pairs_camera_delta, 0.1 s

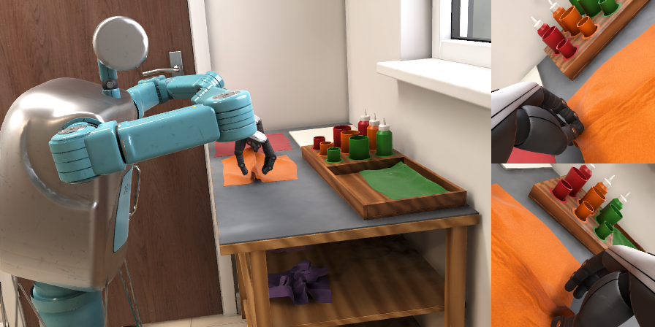R 24 15 1413, 7 96 28, 99 -9 5, 36, tips 15 21 124, 21 73 125, 4 73 125. L 13 -47 1612, 8 96 28, -99 9 -5, 0, tips 16 -61 116, 22 -63 124, 4 -56 122. Base. Camera 442, -9 -96 -28

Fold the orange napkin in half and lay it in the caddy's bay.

R: position x=+0 y=+5 z=+1 thumb thumb_x=+0 thumb_y=+0 thumb_z=+0 index index_x=+1 index_y=+0 index_z=+0 middle middle_x=+0 middle_y=+0 middle_z=+0 | L: thumb thumb_x=+3 thumb_y=-10 thumb_z=-6 index index_x=-2 index_y=+17 index_z=-6 middle middle_x=+1 middle_y=+3 middle_z=-2
